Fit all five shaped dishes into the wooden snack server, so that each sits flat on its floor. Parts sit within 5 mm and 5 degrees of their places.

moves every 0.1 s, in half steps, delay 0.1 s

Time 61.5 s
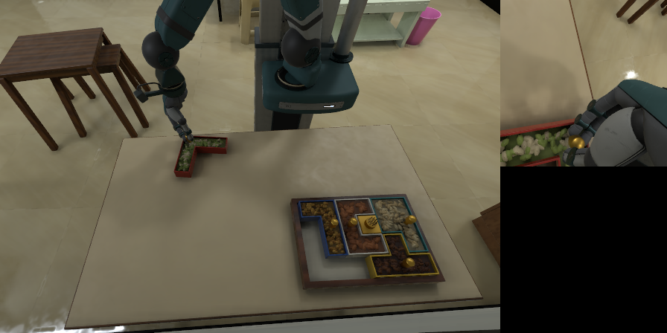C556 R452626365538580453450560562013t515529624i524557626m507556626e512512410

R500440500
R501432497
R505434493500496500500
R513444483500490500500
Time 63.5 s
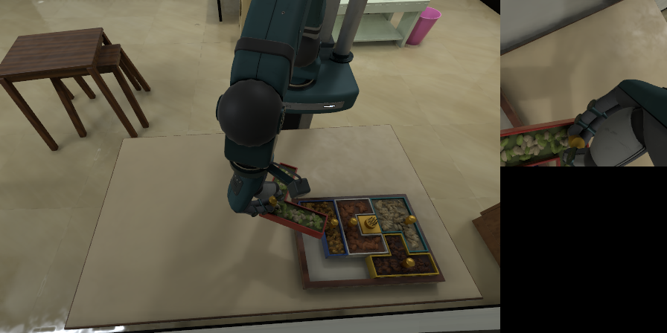C556 R513604297555580526427561467012t515529624i524556625m507556626e525522378

R577504411500462500500
R569508420500466500500
R554520438498474501500
R541532455498482501500
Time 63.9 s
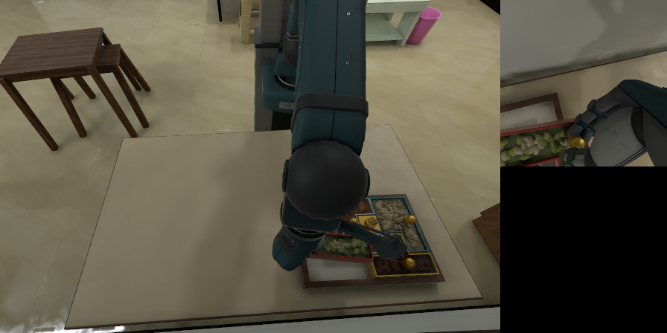C556 R529605280546579540439561449012t515529624i524556625m507556626e529533363

R523540472500490500500
R511542487500496500500
R502534496
R500520500
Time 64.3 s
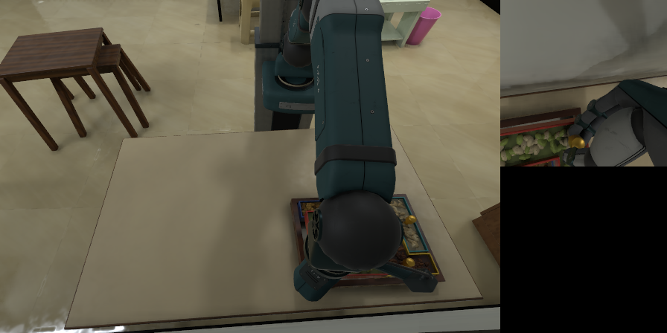C556 R533614275543579543442561445012t515529624i524556625m507556626e530538359

R500510500
R500502500
hold
hold
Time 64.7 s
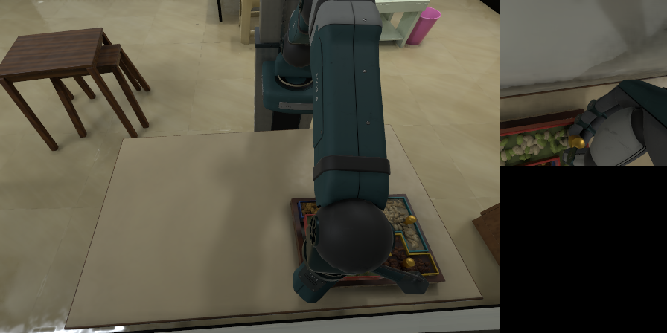C556 R533616275544580542442561445012t515529624i524556625m507556626e530538358

R498502501502496499500m499493496
R497506502504494500500
R497508502
R498508501
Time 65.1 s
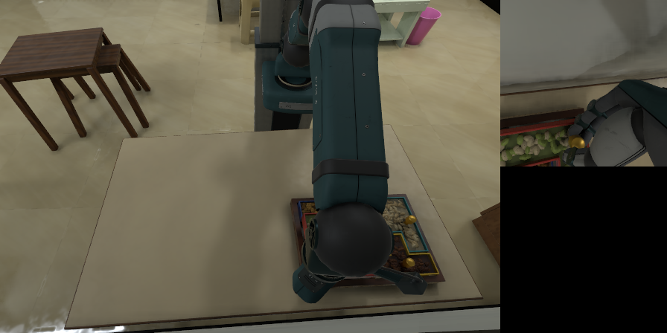C556 R533617275542579545444562445012t515528624i524556625m506555625e530539357

R498508501
R500508500
R501508502
R502508503
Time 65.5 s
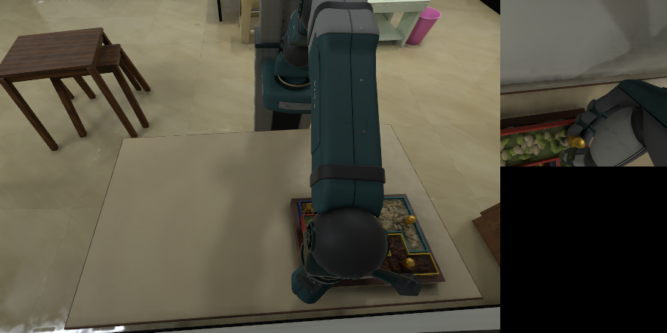C556 R533619276543579545444562445012t515528624i524556625m506555625e530539357

R503508505
R504508507
R503508505
R501510502
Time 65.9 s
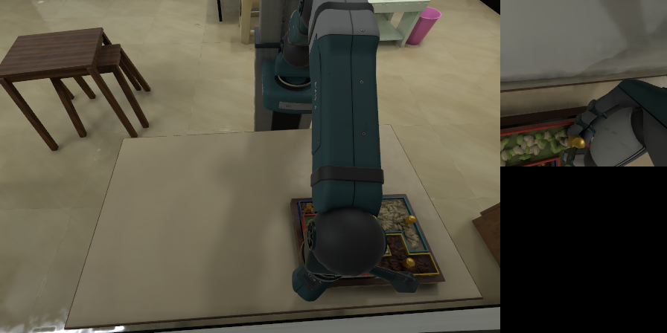C556 R533621277543579545444562445012t515529624i524556625m506555625e530539358

R497510499
R497510499
R499510498
R501510497
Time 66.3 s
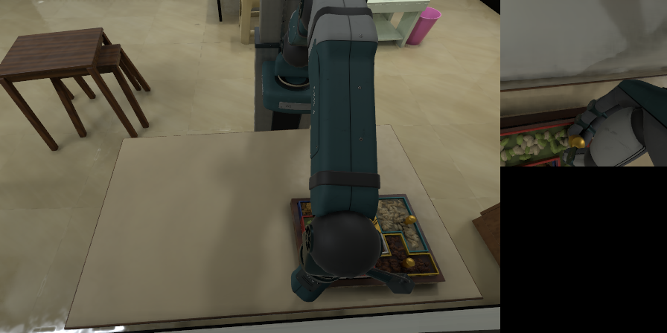C556 R533623276543579545444562445012t515529624i524556625m506555625e530540357

R501512497
R501512497500498500500
R500508500
Rm500495498
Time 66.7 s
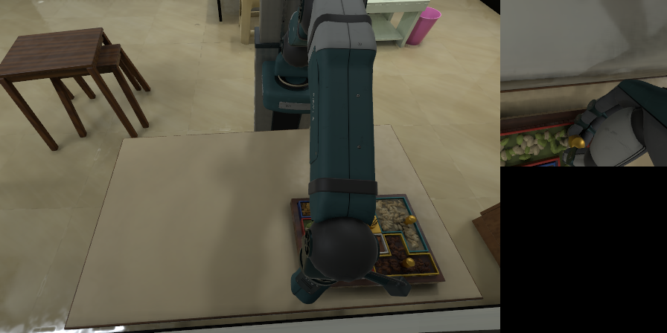C556 R533625276542579545444562444012t516528624i524556625m506554625e530541356

hold
hold
R500498500500500500500t500506498i500497499m500498499
R500494500t500501500i500499500m500500499
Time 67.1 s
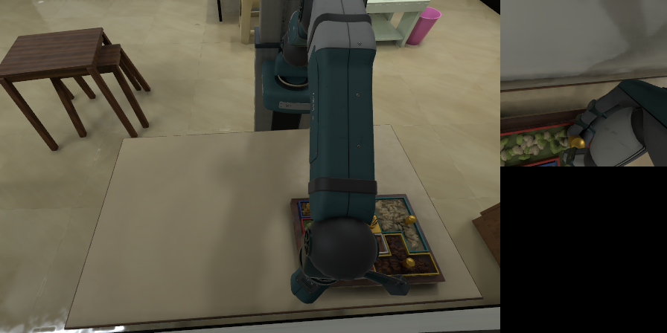C556 R533625276542579545444562444012t516528624i524556625m506555625e530540356

R497490499t500498500i500502500m500502500
R497488499t500496500i500504500m500504500
R496486498t500492500i501511500m500513500
R498484497t500494500i500512500m500514500
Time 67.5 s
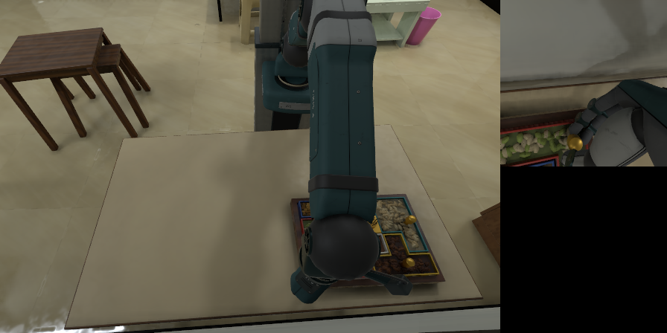C556 R533623276542579545444562444023t515523624i525562625m507561625e530540356

R499484498t500501500i499510500m500508500
R498480501i499503500
R498464501i500499500
R498448504i500498500
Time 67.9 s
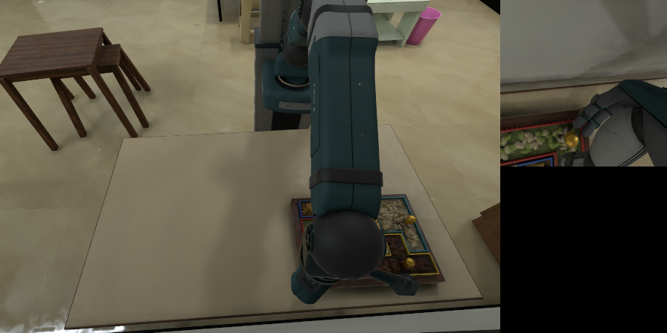C556 R532618275542579545444562444031t515524624i524570625m507569625e530539357

R489432516500502500500
R478420534500506500500t500498500i500502500m500502500
R463420556498510501500
R454432571498512501500
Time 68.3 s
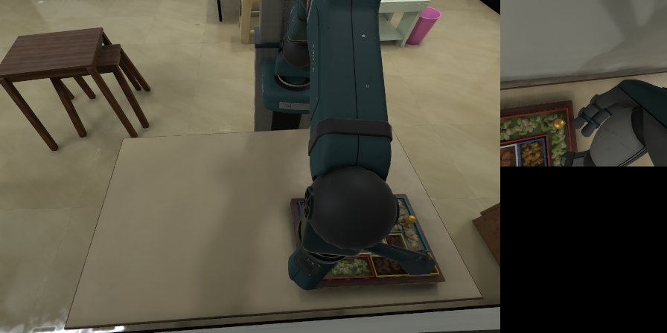C556 R528602282544579542442561446033t515523625i524571625m507571625e529530366

R451450575498512501500
R455466570500510500500
R468484551500508500500
R479494531500506500500
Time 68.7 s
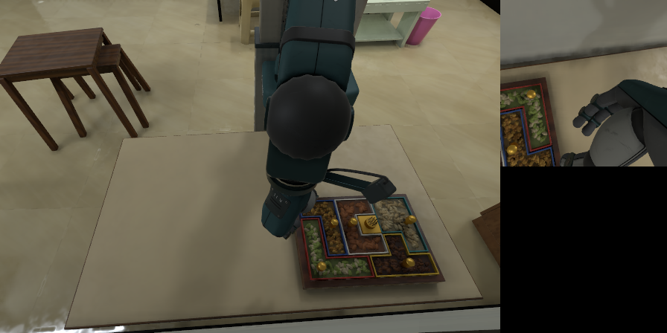C556 R519594296547580537438560450034t515522625i524571625m507571625e526520380

R490500515
hold
hold
hold
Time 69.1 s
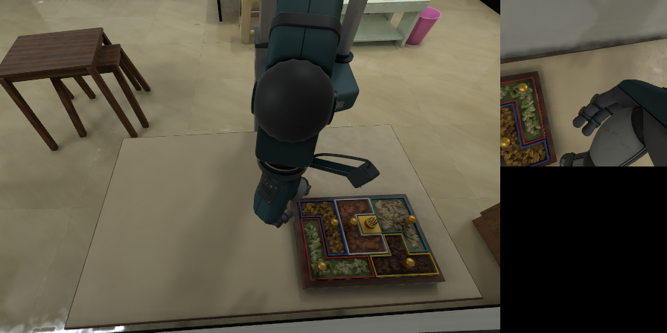C556 R518594298547580537437560451034t515522625i524571625m507571625e526519382

hold
hold
hold
hold
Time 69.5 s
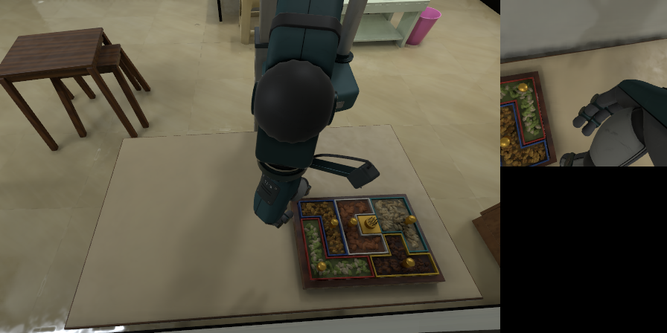C556 R518594298547580537437560451034t515522625i524571625m507571625e526519382

hold
hold
hold
hold
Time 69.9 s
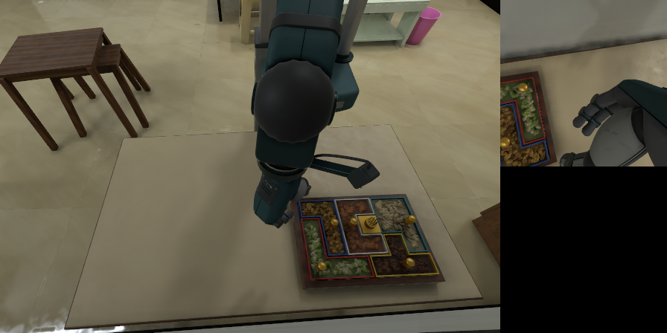C556 R518594298547580537437560451034t515522625i524571625m507571625e526519382

done
